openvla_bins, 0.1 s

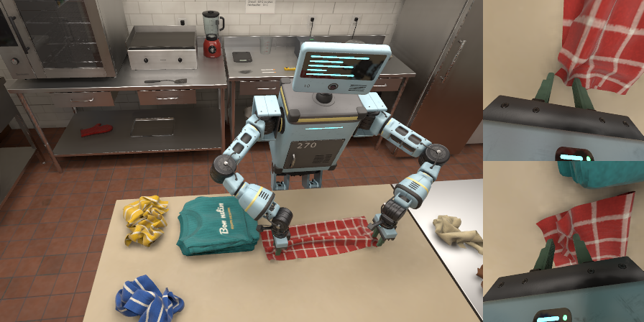R 156 386 1300, -3 75 66, -12 -65 75, 36. L 620 359 1347, -3 75 66, -11 -66 74, 36. Base. Camera 2004, 3 -75 -67

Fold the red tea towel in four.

128 121 121 128 128 128 87 128 121 121 128 128 128 88 128 128 128
